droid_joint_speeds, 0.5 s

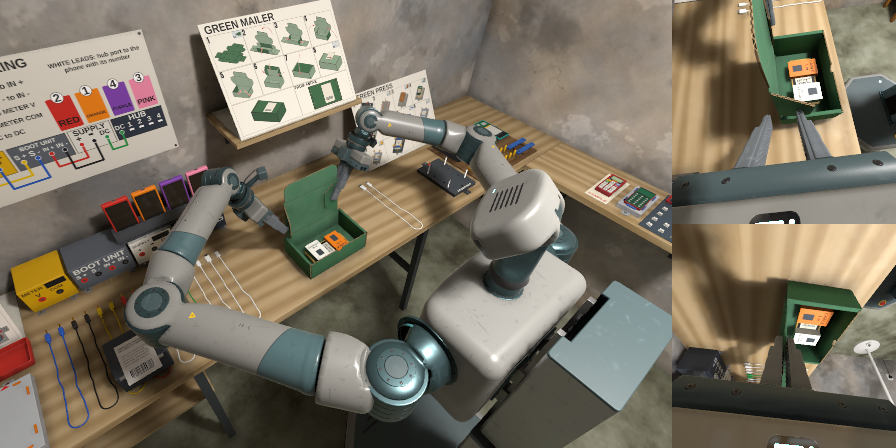R joints 87 37 -76 90 -72 77 -37, 652 -89 149, -3 53 -85, -100 -1 4, 6. L joints 93 41 -85 93 113 -73 -40, 644 119 148, -3 -53 -85, -100 0 3, 41. Torso joints 596. Base. Camera -64 485 951, 54 -45 -71, -62 -78 2

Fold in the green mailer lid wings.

[0.00, 0.00, 0.00, 0.00, 0.00, 0.00, 0.00, 1.00, 0.00, -0.14, 0.01, -0.04, -0.05, 0.03, 0.09, 0.79, 0.000, 0.000, 0.000, 0.000]
